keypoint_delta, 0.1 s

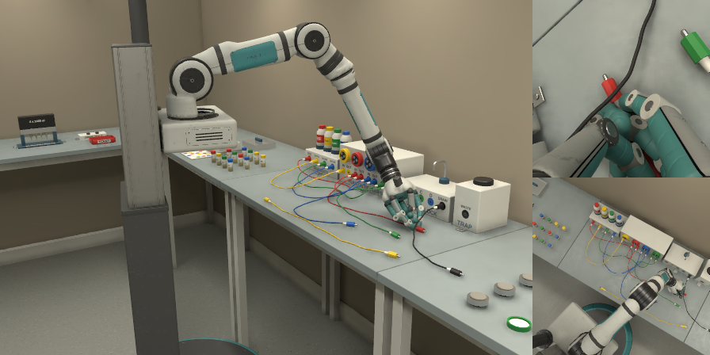R 420 564 1442, 31 77 -56, -38 64 67, 20, tips 0 31 92, 9 -3 148, -4 -9 129, 7 -12 111, -9 -3 148. Base. Camera 578, -1 27 96, 100 3 0

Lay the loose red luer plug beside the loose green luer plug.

R498500505501498497497504503t500497506i495501497m495497494r503498494l504502497
